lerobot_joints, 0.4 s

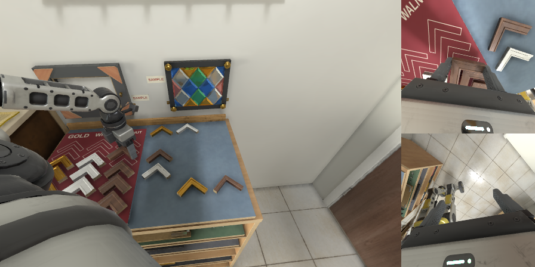R joints 29 110 -7 125 -62 98 -150, 273 -374 360, 0 0 -100, 0 -100 0, 110. L joints 45 96 -76 103 87 -60 4, 295 504 77, 0 0 -100, -8 -100 0, 71. Torso joints 427. Base. Head 35 43. Camera 108 48 545, 60 42 -68, 57 -82 0
{"right_j1.pos": 29.0, "right_j2.pos": 110.0, "right_j3.pos": -6.8, "right_j4.pos": 124.6, "right_j5.pos": -61.9, "right_j6.pos": 98.4, "right_j7.pos": -149.7, "right_grip.pos": 100, "left_j1.pos": 45.4, "left_j2.pos": 95.7, "left_j3.pos": -75.6, "left_j4.pos": 102.8, "left_j5.pos": 87.0, "left_j6.pos": -59.9, "left_j7.pos": 3.8, "left_grip.pos": 64, "t1.pos": 426.6, "forward.pos": 0.0, "left.pos": 0.0, "turn_left.pos": 0.0, "pan.pos": 35.0, "tilt.pos": 42.9}

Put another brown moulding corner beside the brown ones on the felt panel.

{"right_j1.pos": 29.0, "right_j2.pos": 110.1, "right_j3.pos": -6.8, "right_j4.pos": 124.6, "right_j5.pos": -61.9, "right_j6.pos": 98.4, "right_j7.pos": -149.7, "right_grip.pos": 100, "left_j1.pos": 44.3, "left_j2.pos": 95.2, "left_j3.pos": -76.8, "left_j4.pos": 101.0, "left_j5.pos": 87.1, "left_j6.pos": -57.7, "left_j7.pos": 2.4, "left_grip.pos": 56, "t1.pos": 426.6, "forward.pos": 0.0, "left.pos": 0.0, "turn_left.pos": 0.0, "pan.pos": 35.0, "tilt.pos": 42.9}
